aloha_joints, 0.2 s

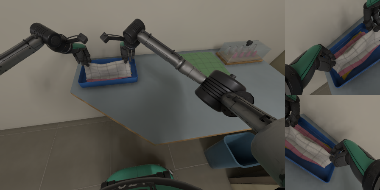R joints 68 13 -54 74 33 -73 40, 646 -4 96, 0 7 -100, 99 14 1, 0, tips 15 44 122, 21 55 125, 4 54 124, -13 50 122, -27 52 109. L joints 73 43 -64 84 57 -62 32, 643 186 97, -1 -8 -100, -99 14 -1, 0, tips 15 -44 122, 21 -57 126, 4 -54 125, -12 -50 121, -28 -52 109. Torso joints 246. Base. Head -9 46. Camera 131 -12 471, 60 -10 -80, -15 -99 2
[1.273, 0.753, -1.124, 1.468, 0.995, -1.074, 0.565, 0.00, 0.015, -0.044, 0.122, 0.021, -0.057, 0.126, 0.004, -0.054, 0.125, -0.012, -0.050, 0.121, -0.028, -0.052, 0.109, 1.179, 0.230, -0.950, 1.290, 0.577, -1.278, 0.695, 0.00, 0.015, 0.044, 0.122, 0.021, 0.055, 0.125, 0.004, 0.054, 0.124, -0.013, 0.050, 0.122, -0.027, 0.052, 0.109, 0.246, 0.000, 0.000, 0.000, -0.150, 0.801]

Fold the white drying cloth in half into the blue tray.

[1.267, 0.756, -1.124, 1.472, 0.992, -1.070, 0.567, 0.00, 0.018, -0.062, 0.113, 0.020, -0.043, 0.120, 0.004, -0.049, 0.122, -0.012, -0.050, 0.121, -0.028, -0.052, 0.109, 1.176, 0.230, -0.951, 1.288, 0.575, -1.274, 0.696, 0.00, 0.018, 0.061, 0.114, 0.020, 0.041, 0.119, 0.005, 0.050, 0.122, -0.013, 0.050, 0.122, -0.027, 0.052, 0.109, 0.247, 0.000, 0.000, 0.000, -0.153, 0.801]
